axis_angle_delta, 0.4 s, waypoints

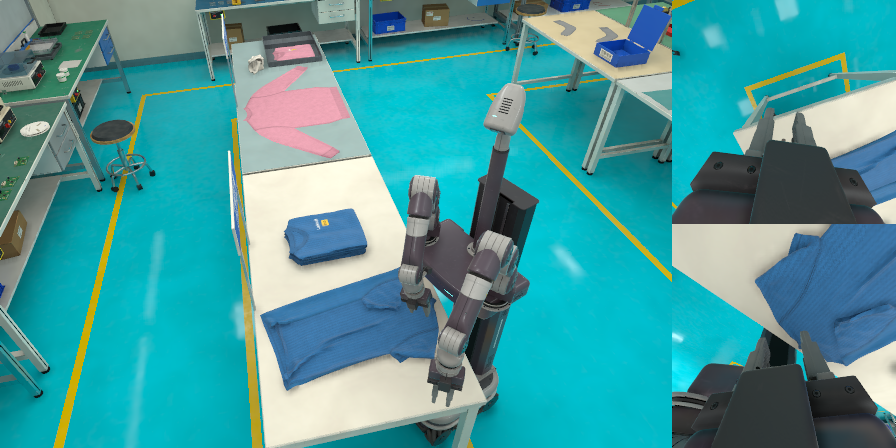R 287 76 200, -25 2 -97, 50 -85 -14, 46. L 467 386 247, 16 13 -98, 65 -76 1, 29. Base. Camera 1042 844 1536, -37 -65 -66, -85 53 -4

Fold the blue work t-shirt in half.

right position: 0.0 0.0 0.0
left position: 0.0 0.0 0.0; rotation: 0.73 0.67 0.17 0.1
base: -0.2 0.3 3.8
